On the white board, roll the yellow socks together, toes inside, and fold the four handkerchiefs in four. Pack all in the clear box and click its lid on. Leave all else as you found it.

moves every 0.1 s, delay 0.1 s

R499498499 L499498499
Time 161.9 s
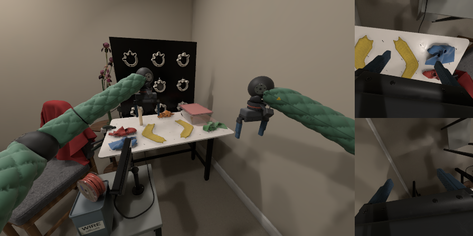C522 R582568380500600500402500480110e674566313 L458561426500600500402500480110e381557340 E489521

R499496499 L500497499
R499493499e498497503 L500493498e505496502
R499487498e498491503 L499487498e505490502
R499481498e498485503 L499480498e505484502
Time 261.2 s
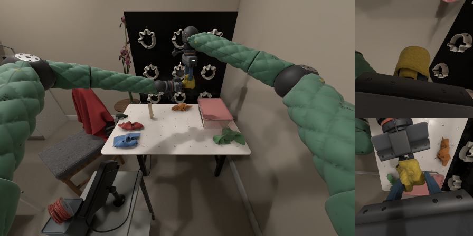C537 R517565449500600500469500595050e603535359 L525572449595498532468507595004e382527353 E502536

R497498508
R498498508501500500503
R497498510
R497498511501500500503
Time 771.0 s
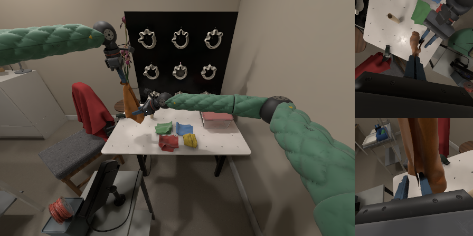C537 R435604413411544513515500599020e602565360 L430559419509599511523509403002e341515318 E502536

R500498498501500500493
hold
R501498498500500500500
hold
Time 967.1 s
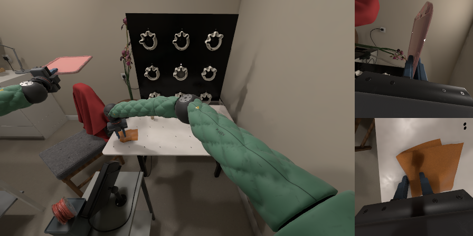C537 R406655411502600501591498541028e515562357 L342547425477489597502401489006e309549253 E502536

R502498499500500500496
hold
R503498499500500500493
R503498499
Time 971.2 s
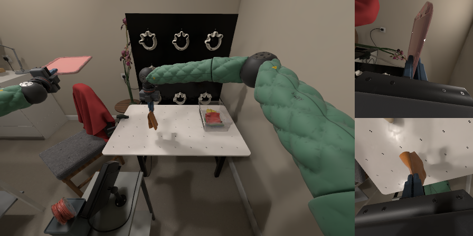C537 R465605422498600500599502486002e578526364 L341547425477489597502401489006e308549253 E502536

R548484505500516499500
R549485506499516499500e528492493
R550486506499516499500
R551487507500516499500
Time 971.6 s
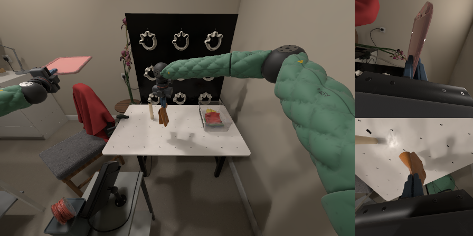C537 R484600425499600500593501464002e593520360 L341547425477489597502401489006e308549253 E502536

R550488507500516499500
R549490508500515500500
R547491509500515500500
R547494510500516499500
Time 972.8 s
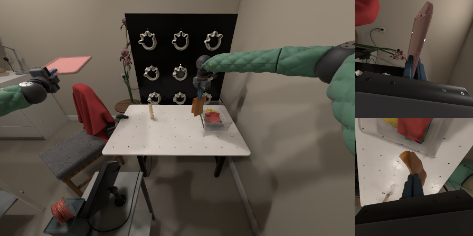C537 R543595446499600503550503413002e625518348 L341546425477489597502401489006e308549253 E502536

R549499526502517500500
R545499525502517500500
R542499524502517501500
R535500520501516501500
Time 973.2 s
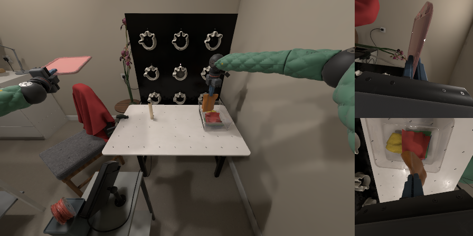C537 R563596458499600505525505403002e628521346 L340547425477489597502401489006e307549252 E502536

R531500518501516500500e492507505
R521499512502516500500e490502506
R514498508502515500500
R507498503501510500500
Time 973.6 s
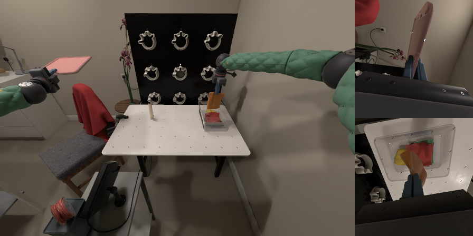C537 R571596463500600507505507400002e628521346 L340547425477489597502401489006e307549252 E502536

hold
hold
hold
hold
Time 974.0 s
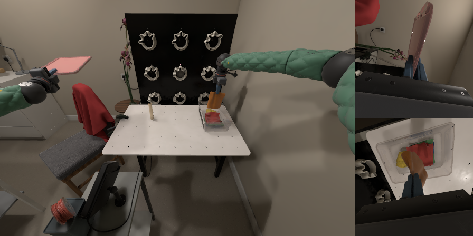C537 R571596463501600507502507400002e628521346 L340547425477489597502401489006e307549252 E502536

hold
hold
hold
R502502514503500500500
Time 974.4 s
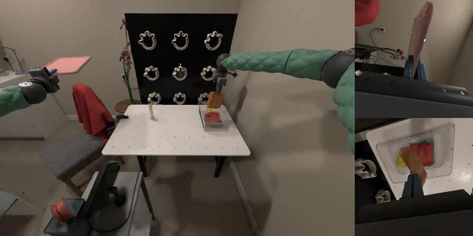C537 R571596463501600507502507400002e628521346 L340547425477489597502401489006e307549252 E502536

R504507531505500500500
R504514544506501500500
R504518547507501499500
R503522540507500499500
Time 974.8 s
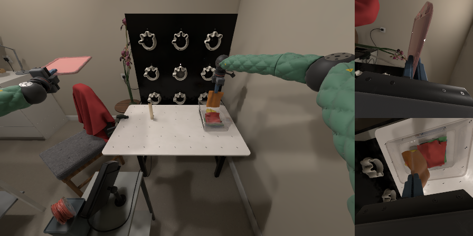C537 R572602479501599514502514401002e617528353 L340547425477489597502401489006e307549253 E502536

R502525529507500499500
R502526519506500500500
R501525512506500500500
R501521503505500500500
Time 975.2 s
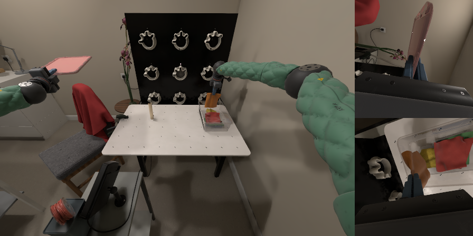C537 R572614489502597522502522403002e611536357 L341546424477489597502401489006e308549252 E502536

R501517495505500500500
R502512487504500500500
R501511481504500500500
R502514474505500500500
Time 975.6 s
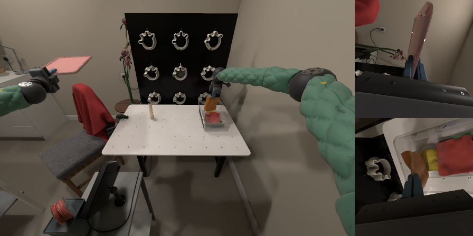C537 R572619485502596527502527404002e618536354 L340547424477489597502401489006e308549252 E502536

R501517469506500500500e522498489
R502521465506500500500e523499488
R501521465505500500500e519499489
R502519469503500500500
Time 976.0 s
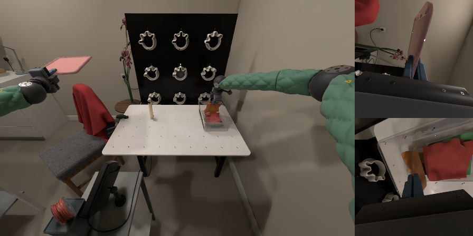C537 R572628471502593536502536407002e630533347 L340546425477489597502401489006e307549252 E502536

R501515475
R501514478
R501513480
R501513478498500500500
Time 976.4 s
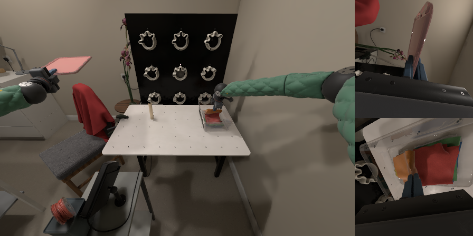C537 R573634463502593536502536407002e636533344 L340547425477489597502401489006e307549253 E502536

R501514477497500501500
R501513478496500501500
R502510483497500500500
R501505490498500500500
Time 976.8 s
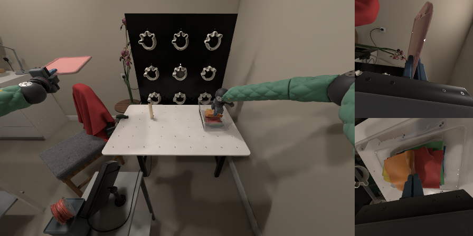C537 R573639455502595532502532405002e639534342 L340546425477489597502401489006e307549253 E502536

hold
hold
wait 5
R501498499500500500514
R501498498500500500510
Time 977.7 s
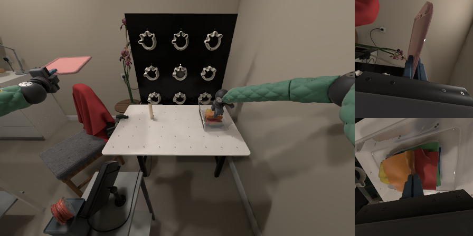C537 R573640454502595531502531405002e639535342 L340546425477489597502401489006e307549253 E502536

R501498497499500500522
R501497496
R501496495498500500500
R501493490494500501500
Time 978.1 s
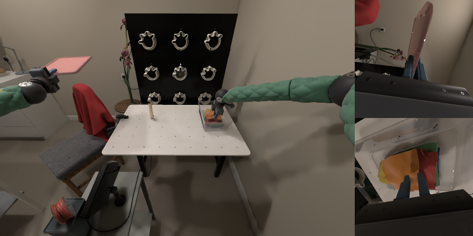C537 R573639453502596530502529404024e639534342 L340546425477489597502401489006e307549253 E502536

R501491484489500501500
R501491481488500501500e493500505
R501493481489500500500
R501494484491500500500
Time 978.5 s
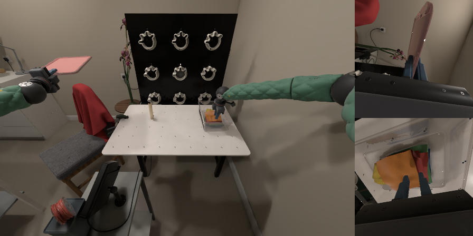C537 R573637448501599517502517401024e640533342 L340547425477489597502401489006e307549253 E502536

R501493488492500501500
R501483494494500501500
R501473498
R500469501499500500500
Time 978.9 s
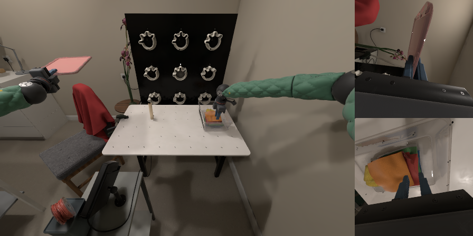C537 R573632444500600507502507400024e640531341 L340547425477489597502401489006e307549253 E502536

R501473500499500500500
R501482500
hold
hold
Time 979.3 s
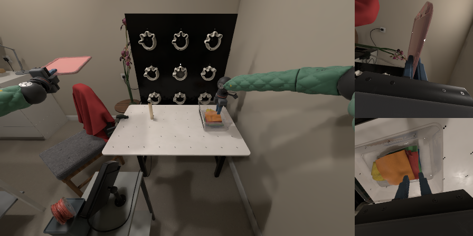C537 R573623445501600506502506400024e640528341 L340547425477489597502401489006e307549253 E502536

hold
R501497501 L504498498
R501496503502500500497 L507499498501501500500
R502494507503500500500 L513501498501502501500
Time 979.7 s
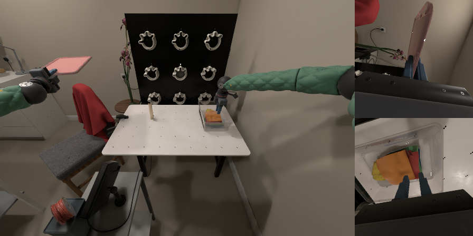C537 R573623445501600506502506400024e640528340 L341547425477489597502401489006e307549253 E502536

R503493510503500500500 L518503498
R503491515 L524505497500501500500
R503490518502500500500 L529507497500501500500
R503488521503500500500 L534508497500502500500
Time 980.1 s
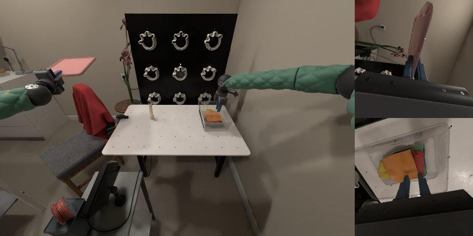C537 R574621450501600509502509400021e638528342 L349549424479489597502401489006e308549256 E502536

R504486522503500500496e482502512 L538509497
R504485524503500500500e480503513 L543511496501502500500
R504485526503500500500e479505514 L545512496e508492529
R504485527503500500500e478508515 L547513497500502500500e509491533
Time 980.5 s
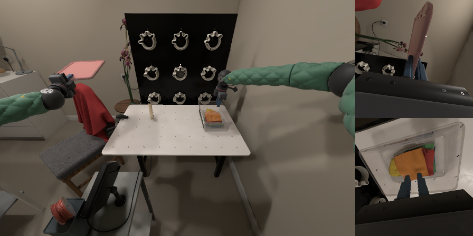C537 R575615460501599513502513401017e633527345 L364554423481488598502401488006e309547263 E502536

R505484528503500500500e476507515 L550513497e509491537
R504485527503501500500 L551515497500501500500e512493541
R505485526503501500497 L553514497501502500500e513494542
R504485526503500500500 L554515497e516495546
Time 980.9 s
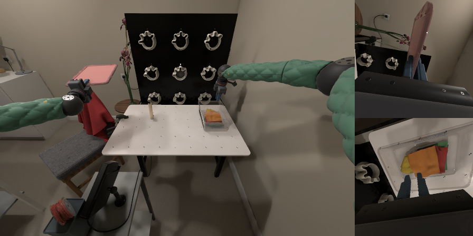C537 R576610472500599516502516401017e626528349 L384561423483489598501401489006e313544275 E502536

R505486525503500500500 L555516496500502501500e518495547
R503487524503500500500 L555515496e521495550
R504488522503500500497 L554516497500502500500e523498550
R503488519503500500500 L552515498e526500551
